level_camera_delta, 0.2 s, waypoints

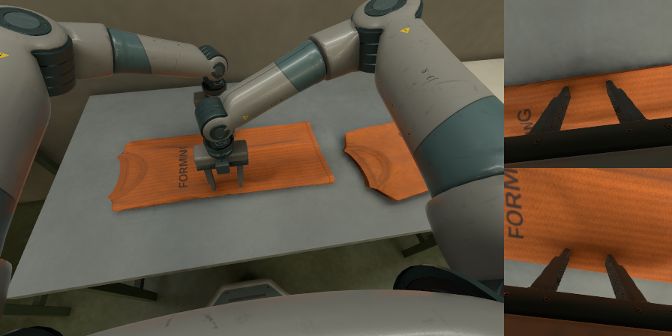R -75 567 333, 0 100 0, 99 0 15, 69. L -106 567 539, 0 100 0, 99 0 15, 69. Base. Head -8 55. Camera 1394, 0 82 57, 100 0 0

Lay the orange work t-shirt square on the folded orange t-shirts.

R500502500 L500503500 B500500500
